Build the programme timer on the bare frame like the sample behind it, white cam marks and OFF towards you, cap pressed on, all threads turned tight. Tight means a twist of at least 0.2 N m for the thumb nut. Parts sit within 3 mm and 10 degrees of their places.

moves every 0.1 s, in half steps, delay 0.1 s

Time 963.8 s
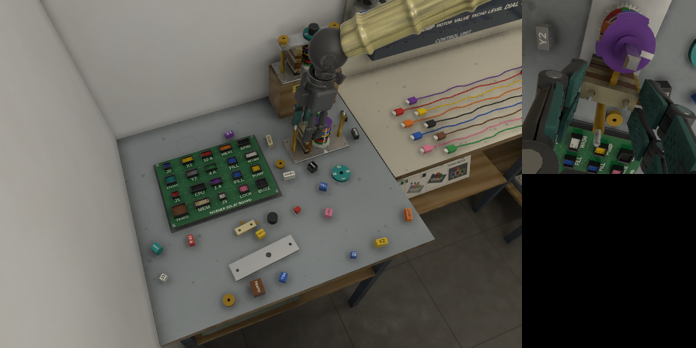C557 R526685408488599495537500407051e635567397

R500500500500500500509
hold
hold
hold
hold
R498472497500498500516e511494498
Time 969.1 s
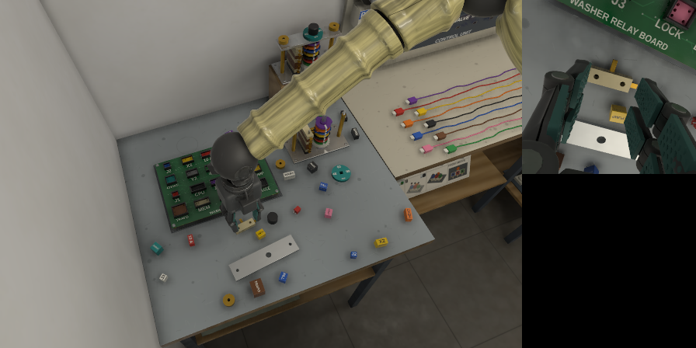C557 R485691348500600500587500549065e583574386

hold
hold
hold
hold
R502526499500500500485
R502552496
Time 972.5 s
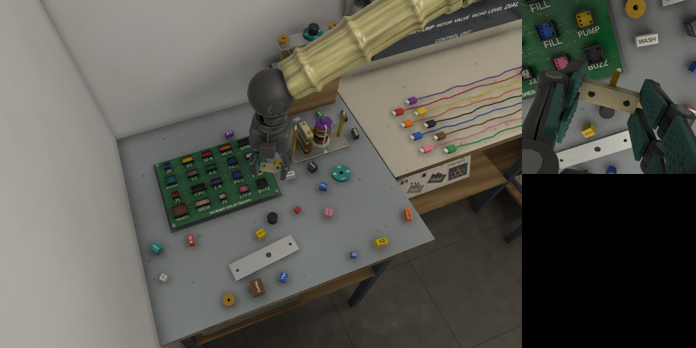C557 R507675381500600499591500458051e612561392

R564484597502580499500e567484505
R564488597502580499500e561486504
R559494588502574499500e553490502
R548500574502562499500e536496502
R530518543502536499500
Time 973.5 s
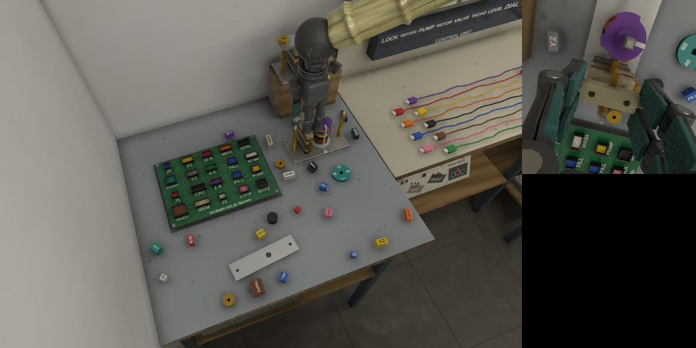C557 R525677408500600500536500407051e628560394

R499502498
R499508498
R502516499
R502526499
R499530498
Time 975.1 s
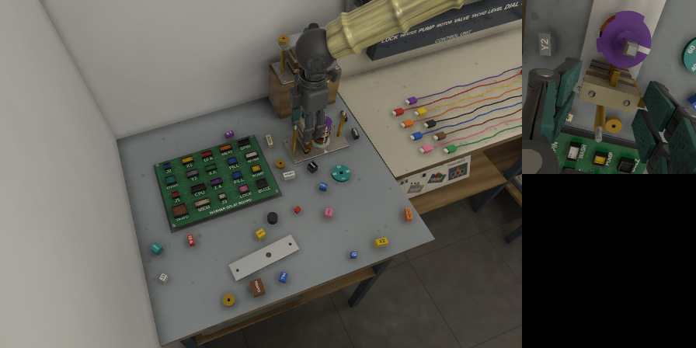C557 R525683408500600500535500407060e626562394

R499476496500500500506e509496499
R495456486e513484494
R485452454500498500500e496472488
R470464418500496500500e476468483
R462484395500494500500e456470479
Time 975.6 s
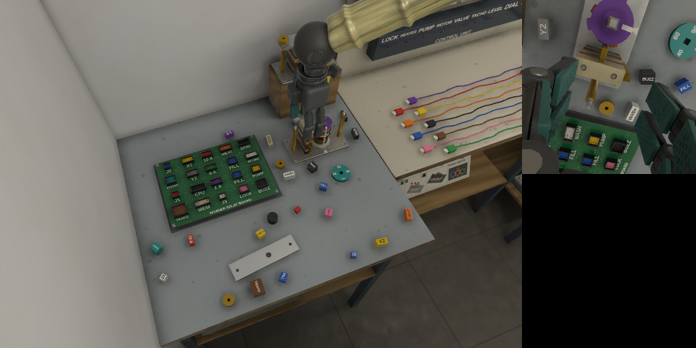C557 R521674395500600500537500407066e625557392

R458500386500494500500e444476478
R460512382499494498500e434482478
R460520382499494498500e426488478
R458526383500494500500e422490476
R458530383498494501500e417494472
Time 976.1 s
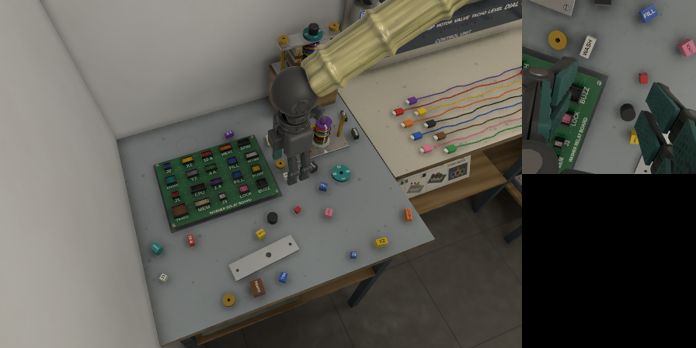C557 R509679363500600501543500410066e606551385

R459532385498494501500e415498469
R460534386498496501500e413502465
R463538390500496500500e411506462
R463538397500494500500e412510461
R470534418e431512467
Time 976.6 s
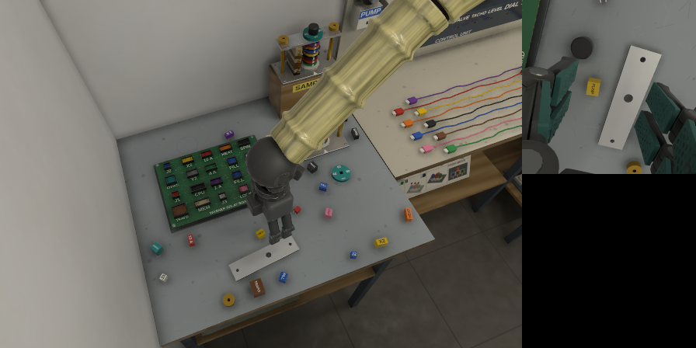C557 R500688335501600501547500412066e581552374

R482528446498498501500e454512479
R493514476
hold
R500500500
hold
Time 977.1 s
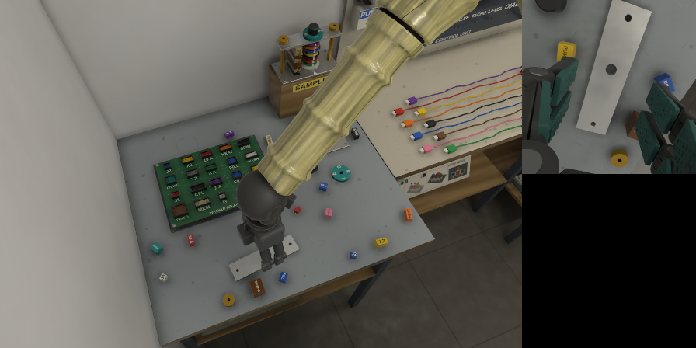C557 R498692328500600500548500412066e575553371

R500500500500500500485
hold
hold
hold
R497496499
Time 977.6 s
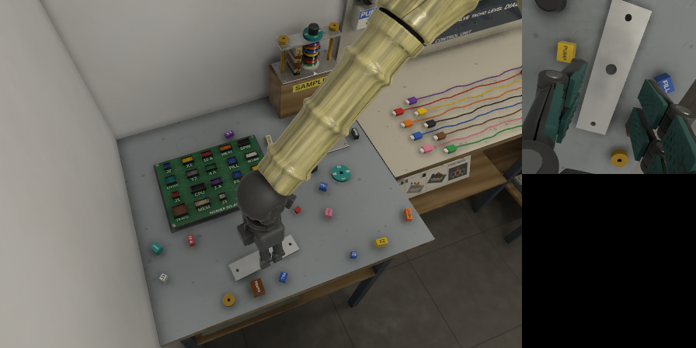C557 R498692328500600500548500412051e575553371

R491480497
R484464494
R476458490500502500500
R469470487e492496491
R480516492500502500500e478518496
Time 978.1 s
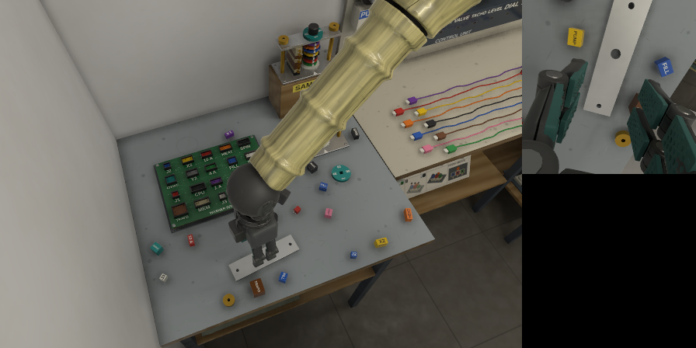C557 R492684326500600500547500412051e575551369

R493562497e467536498
R498580501e463542499
R500576500e466542499
R502556499e474532498
R502536499e484520499
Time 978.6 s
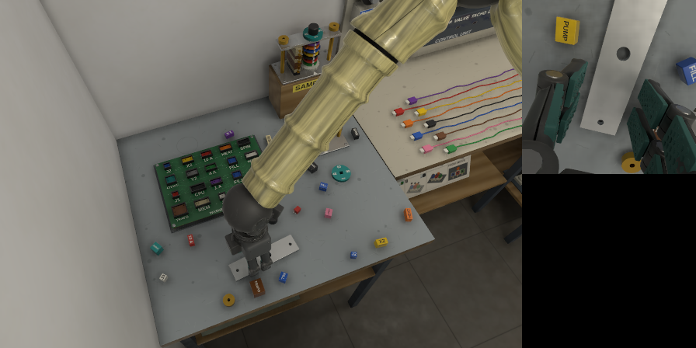C557 R491702326500600500546500411051e566561369

R502518499
R500506500
hold
R500498500500500500483
hold
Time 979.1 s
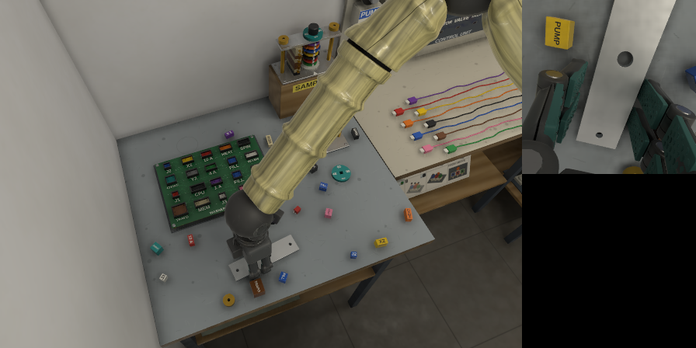C557 R492704326500600500546500411051e565562369

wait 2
R499500498
hold
R499500498500500500490
hold
R500500500
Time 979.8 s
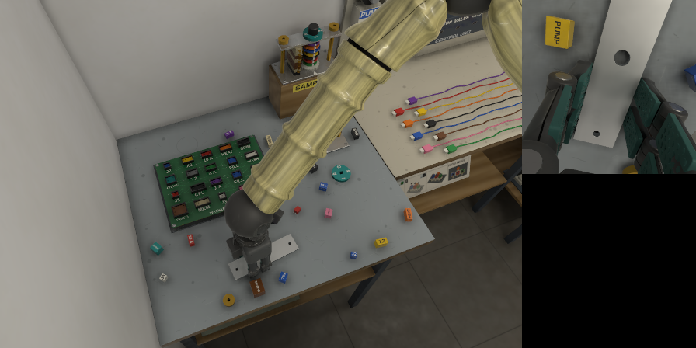C557 R492704326500600500546500411041e565562369

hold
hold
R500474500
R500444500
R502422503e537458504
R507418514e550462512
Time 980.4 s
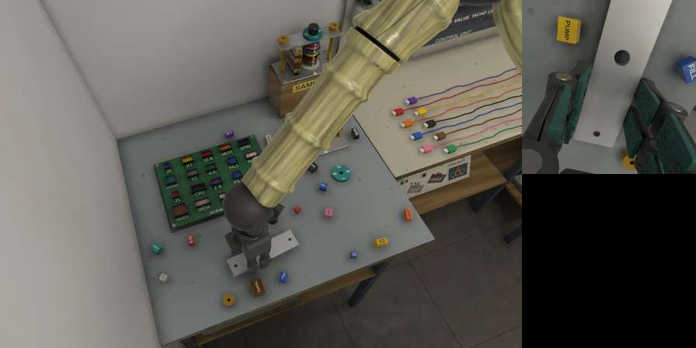C557 R492694326500600500546500411041e570556369

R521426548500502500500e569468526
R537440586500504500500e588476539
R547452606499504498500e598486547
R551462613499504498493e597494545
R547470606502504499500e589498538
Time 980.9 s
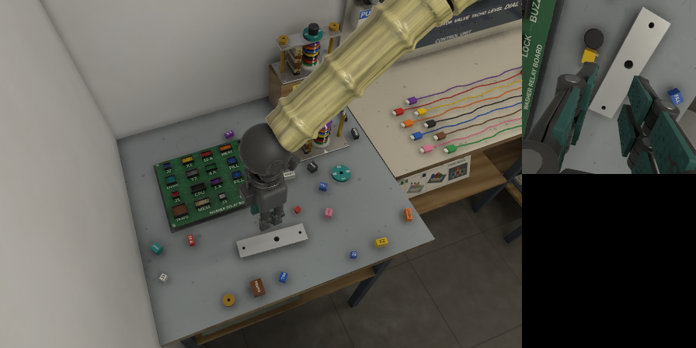C557 R503677352500600500543500410034e594550379

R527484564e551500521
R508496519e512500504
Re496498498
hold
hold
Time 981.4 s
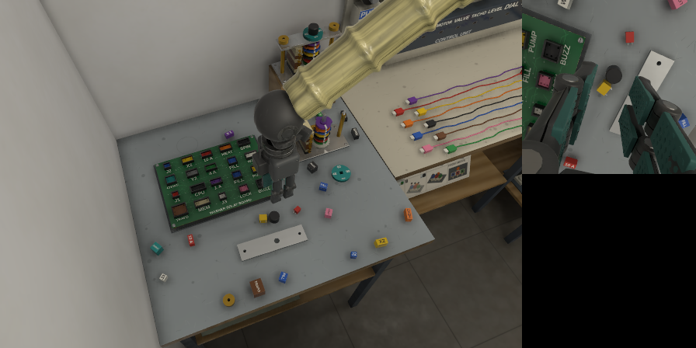C557 R505675357500600500543500410034e601550382

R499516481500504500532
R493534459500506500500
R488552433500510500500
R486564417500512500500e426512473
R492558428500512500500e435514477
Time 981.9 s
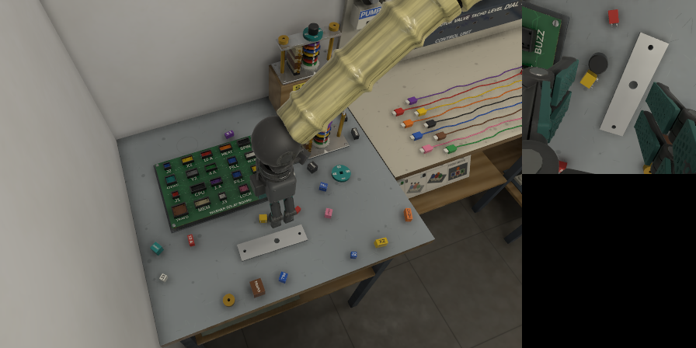C557 R503686344500600500536500407066e588551378

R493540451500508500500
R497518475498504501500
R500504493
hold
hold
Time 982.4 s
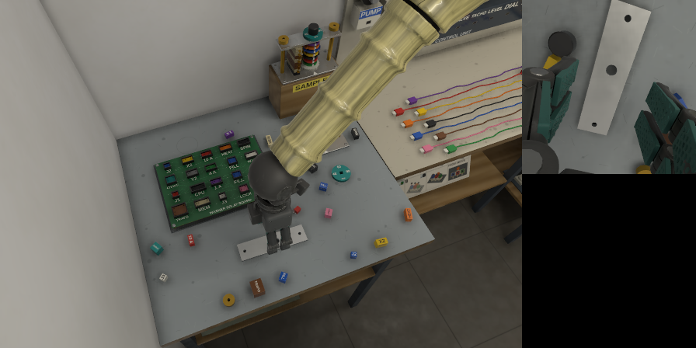C557 R503692338500600500532500405066e582553375

R500500500500500500485
hold
hold
hold
R499504498
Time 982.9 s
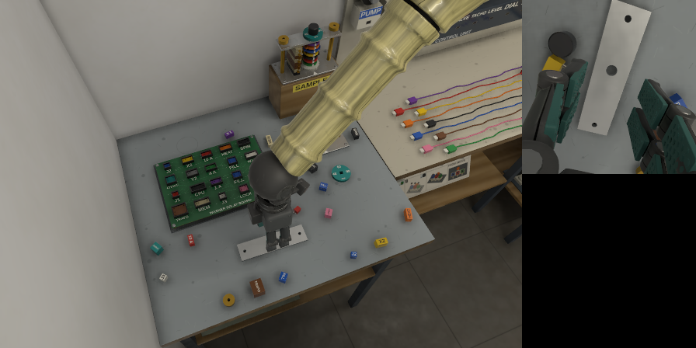C557 R503692338500600500532500405051e582553375

R499524498
R499548498
R499556498e471532500
R500550500e475530503
R501528502e486518500
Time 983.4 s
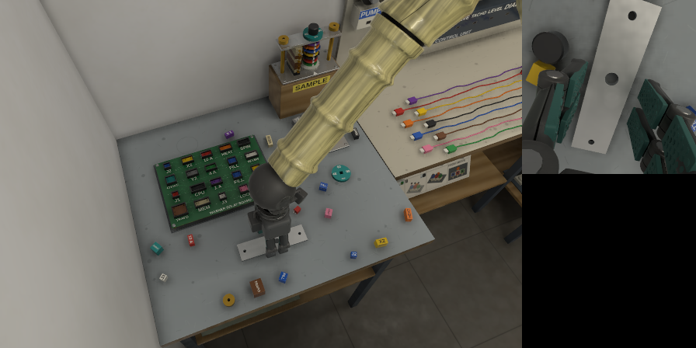C557 R502704338500600500532499405051e576559375

Re494506499
R499500498
R499498498501500502483
hold
hold
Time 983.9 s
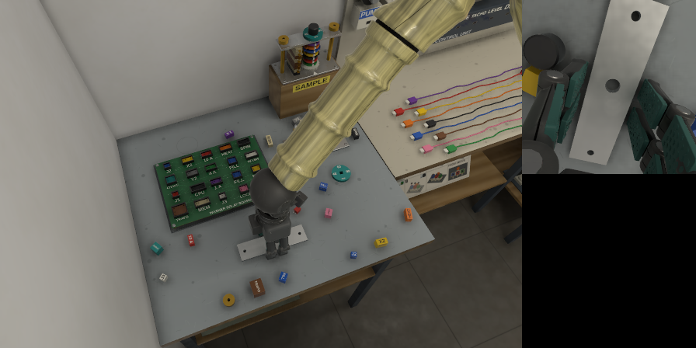C557 R502704338500600500532500405041e575559375

hold
hold
hold
R500476500500500500490
R500450500e526476502
R500430500e537468504
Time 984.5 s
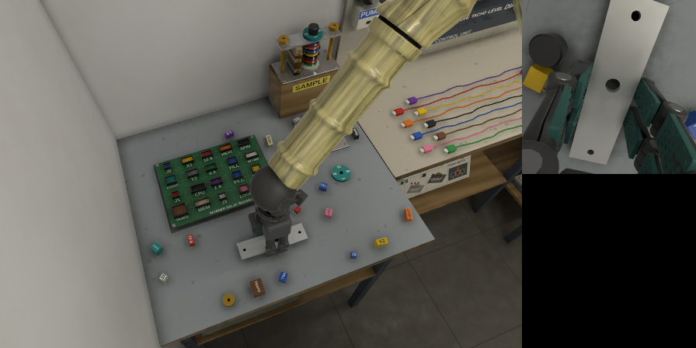C557 R502699338499600500533500405041e578556375

R504420509e546462503
R516426537e563468514
R529438567499498498500e580480528
R538448590e592490534
R543458601e594498535
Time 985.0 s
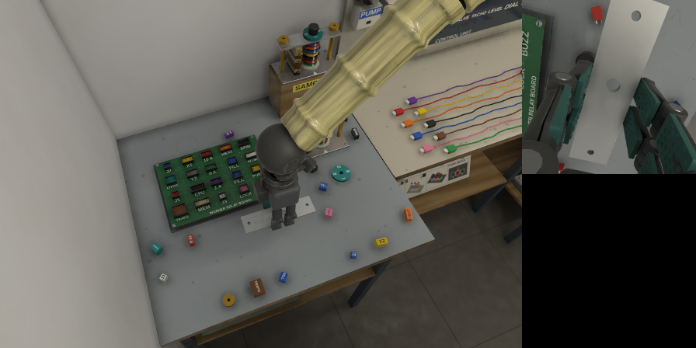C557 R508680351500600500533500406041e598549380

R546464605e592502531
R546468605502498499500e588506529
R545472607e583510525
R546476609e578512521
R546480609502498499500e572516520
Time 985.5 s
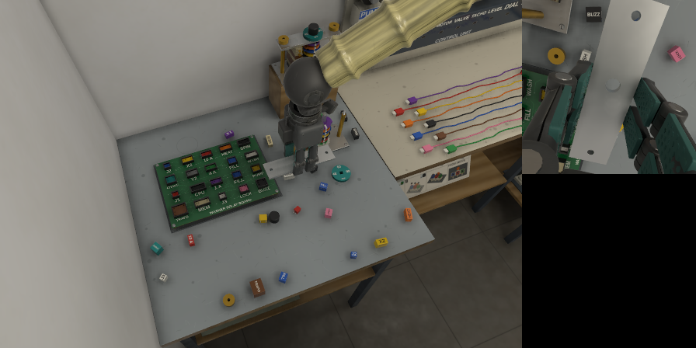C557 R522671384500600500535500406041e622551388

R546484609e569518518
R545488607e559520515
R543494601e551522514
R532504578503498501500
R520512550
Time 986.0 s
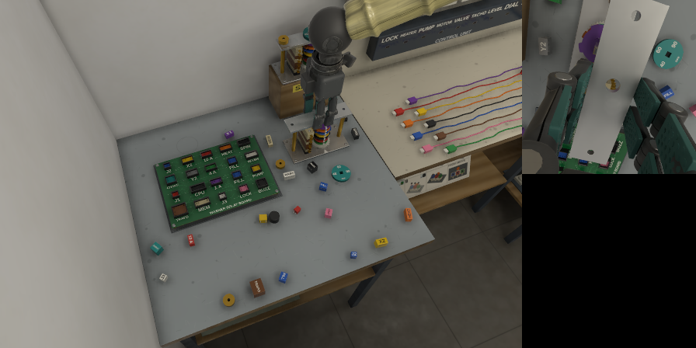C557 R533670410500600500536500407041e638557393

R508510522502500499500
hold
R501498497500500500500
R501498497
hold
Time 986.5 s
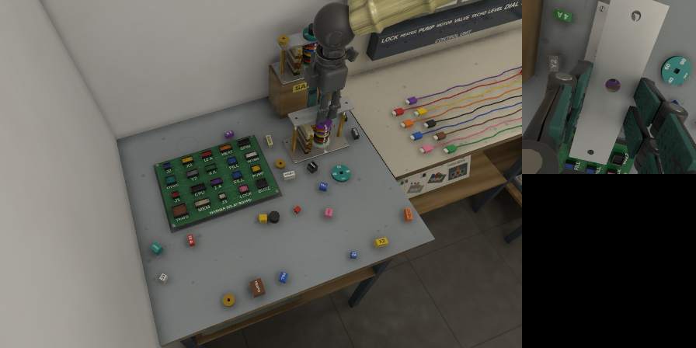C557 R534671411500600500536500407041e639558393

R499504498
R499510498
R501520497
R500530500
R500534500
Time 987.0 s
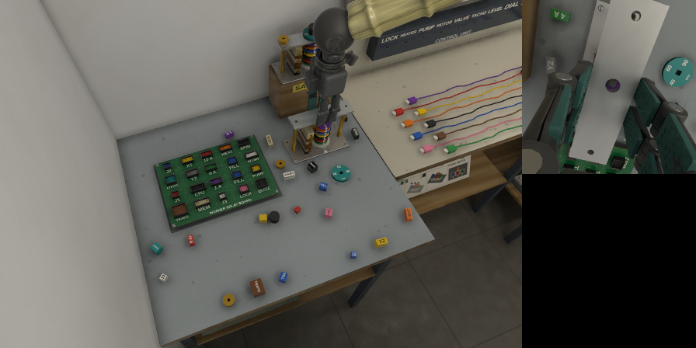C557 R534677411500600500536500407041e637560394

R500530500e493518507
R501518497
hold
hold
hold
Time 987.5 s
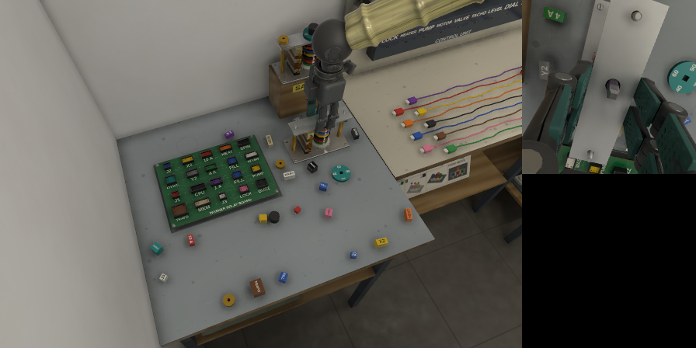C557 R534680411500600500536500407041e636562395

R500500500500500500510
R500500500500500500508
hold
hold
hold
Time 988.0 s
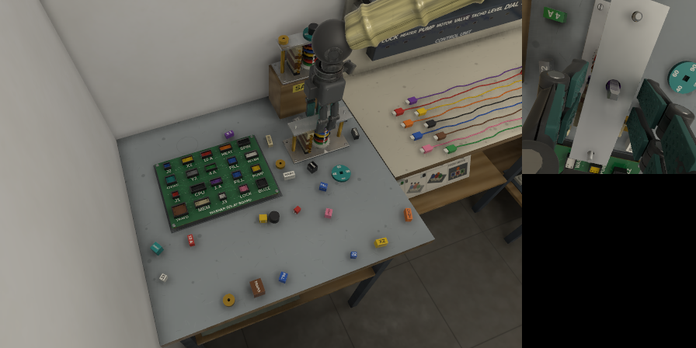C557 R534680411500600500536500407050e636562395

hold
R495472496500500500506
R485446489
R453436467e474472487
R420450444e438474484
R402490432e407484484
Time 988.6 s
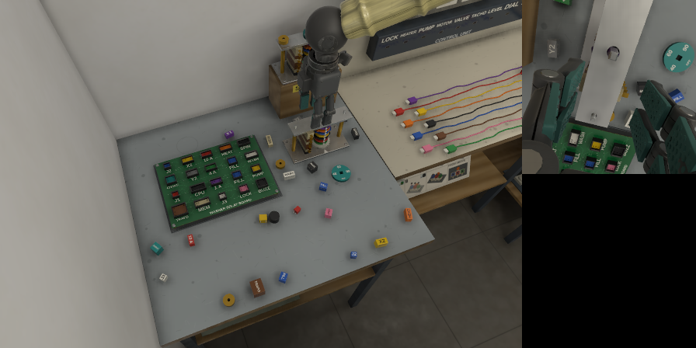C557 R524669405500600500536500407056e630556392

R402532432e394504488
R433572452e410528496
R465594473e435542504
R488592489e458544510
R496568498e477534509
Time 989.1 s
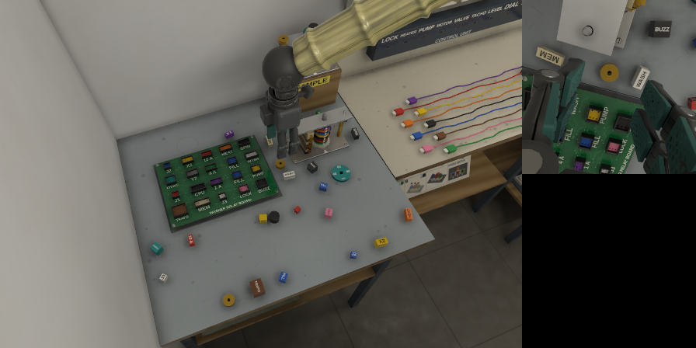C557 R508687393501600500536500407056e608563391

R499536498
hold
hold
hold
R501500502500500500474
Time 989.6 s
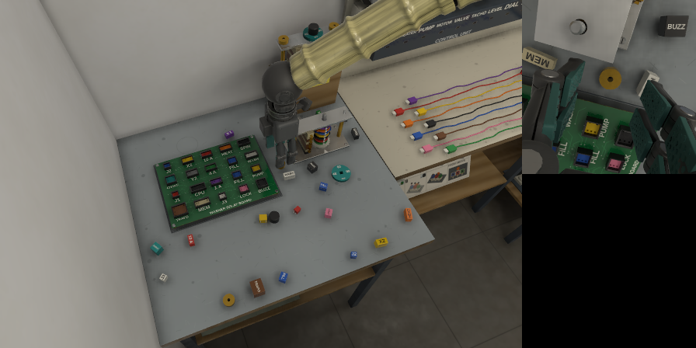C557 R508691393500600500536500407056e606565392

hold
hold
hold
R501504497
R501526497
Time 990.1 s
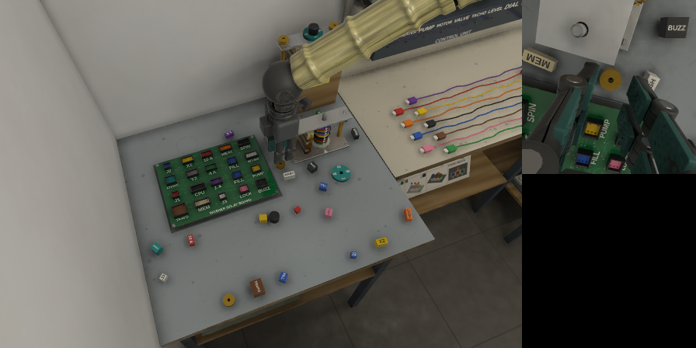C557 R508692393500600500536500407030e606565392

R501548497
R501556497e483530507
R501550497e486530507
R501530497
hold
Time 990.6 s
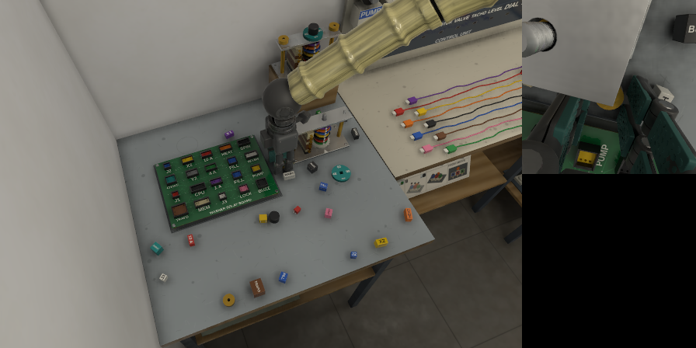C557 R508704393500600500536500407030e602572393

hold
hold
R500498500500500500486
hold
hold
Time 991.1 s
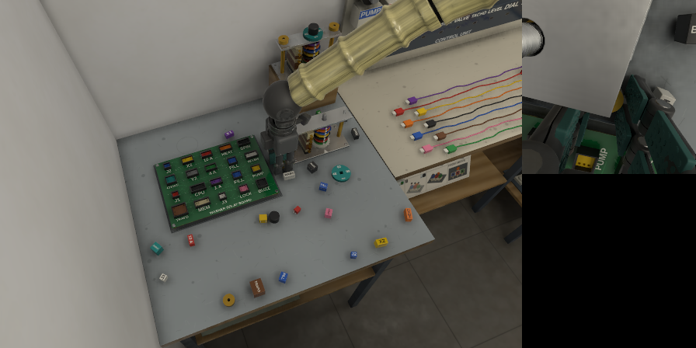C557 R508704393500600500536500407022e602572393

hold
hold
R500500500
R500500500500500500490
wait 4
R499472498
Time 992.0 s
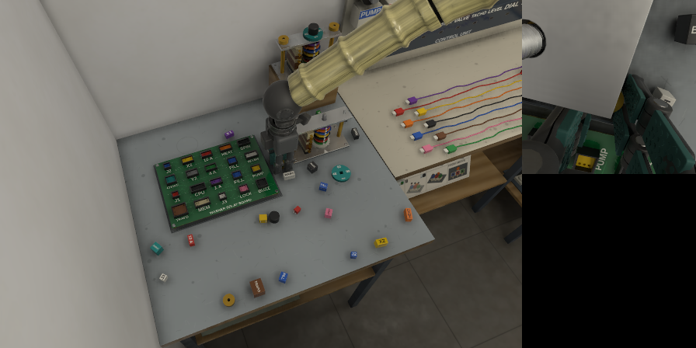C557 R508704393500600500536500407022e602572393

R500440500
R500406500500494500500e533454492
R501388502502486499500e543454492
R506392508502458496500
R509412513501430494500
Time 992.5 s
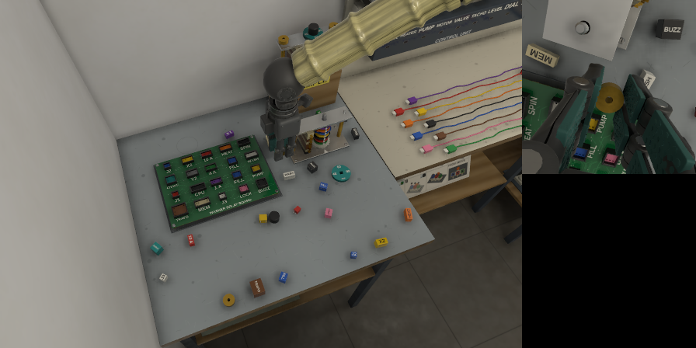C557 R509682393500600501544501410022e612561391

R511440516501416494500e533496506
R510462518504412495500e530508511
R511482519505412497500e527512511
R510492518506412498500e527514511
R511498516506410498500e531518513
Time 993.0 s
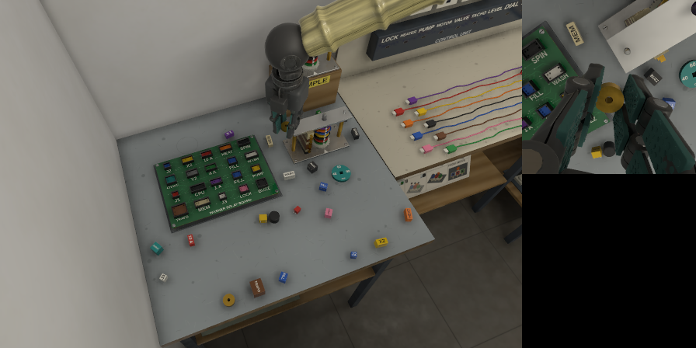C557 R512670398502600506595500470022e620562393

R511502516506410501500e534520513
R510508518504410502500e536524514
R510512518506412501500e537528515
R511514516505412504500e540532516
R509514516503412505500e542532515
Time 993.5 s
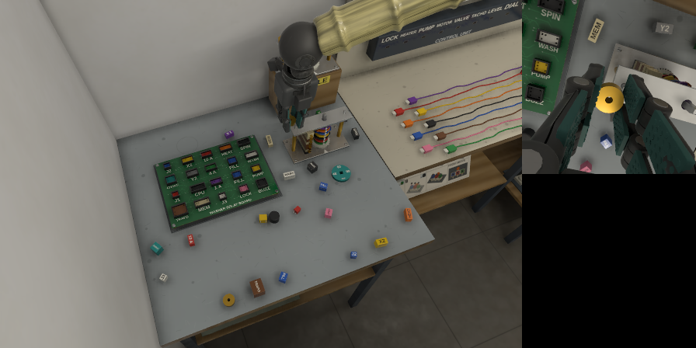C557 R515672403494599510585500553022e630569397

R510514515503426505500e535530512
R507514510502444503500e528524510
R502506503501468502500
hold
hold
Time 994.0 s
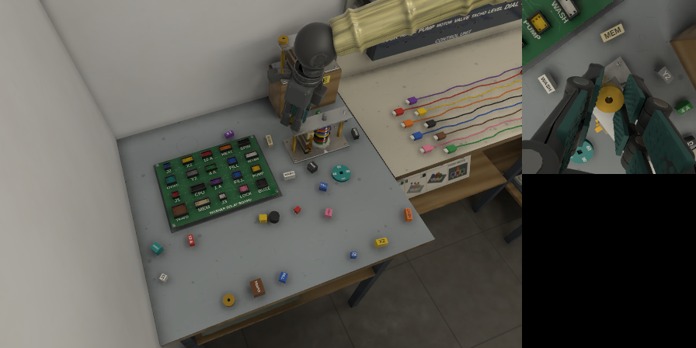C557 R516675406486599507547500588022e636574400

hold
R503500498497500492500
R505498497491500484500
R504496495490500482500
R503496493491500484500
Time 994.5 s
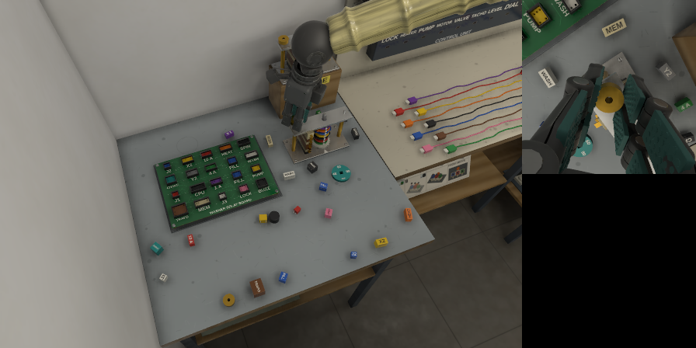C557 R517675406494600503547500588022e632573399

R502502496495500489500
R502508499
R500514500
R500514500
R499510498
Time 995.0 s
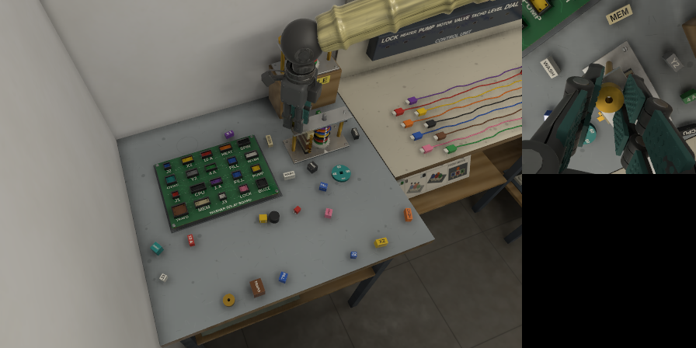C557 R518677405500600500547500588022e629574399

hold
hold
hold
hold
R500500500500516500500e503502501
R502500499500538500500
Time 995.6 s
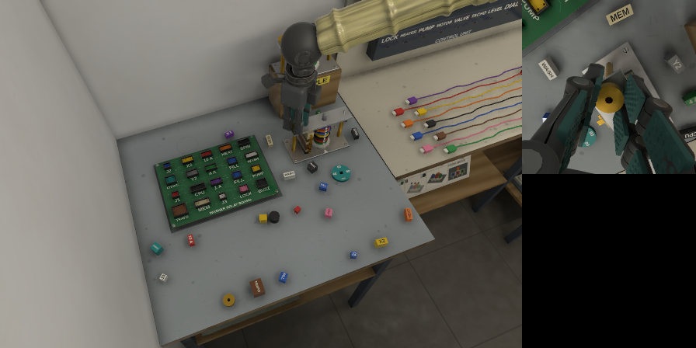C557 R518678405500600500552500586022e628574399

R502500499500566500500e497488495
R502500499502590499500
R502500499502600499500e490480492
R500500500500602500500
R502500499502602499500e486476490
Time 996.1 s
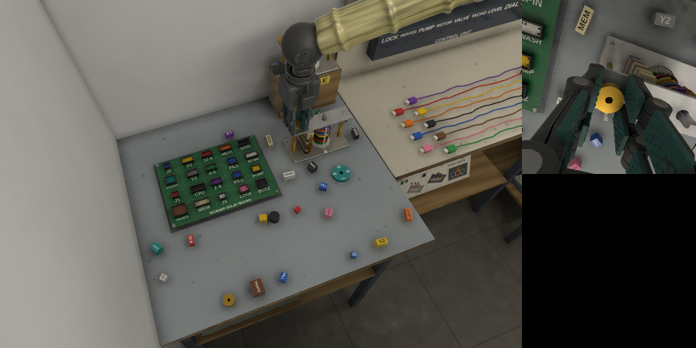C557 R518678405500600500599501511022e627570397

R502500499502602499500
R500500500502602499500e484472487
R500500500502606499500
R500500500502606499500e480470485
R502498499501606497500
